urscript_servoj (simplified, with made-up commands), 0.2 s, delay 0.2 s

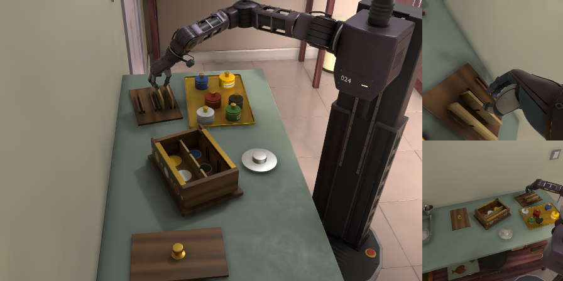R joints 117 95 -122 89 60 -57 33, 404 -595 102, -9 -14 -99, 85 -53 0, 17, tips 13 24 105, 20 54 106, 5 54 105, -8 33 55, -18 32 50. Torso joints 749. Base. Camera 1314 406 914, -60 -50 -62, -65 76 1
servoj([2.0492, 1.6561, -2.1316, 1.5452, 1.0482, -0.9964, 0.5695])
rq_move(201)
set_thumb([0.013, 0.024, 0.105])
set_index([0.020, 0.054, 0.106])
set_middle([0.005, 0.054, 0.105])
set_ring([-0.008, 0.033, 0.055])
set_little([-0.018, 0.032, 0.050])
set_torso([0.749])
set_base([0.000, 0.000, 0.0000])

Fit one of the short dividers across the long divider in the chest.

servoj([2.0412, 1.6626, -2.1339, 1.5306, 1.0509, -0.9779, 0.5548])
rq_move(200)
set_thumb([0.013, 0.025, 0.105])
set_index([0.020, 0.055, 0.106])
set_ring([-0.008, 0.033, 0.054])
set_base([0.000, 0.000, 0.0002])
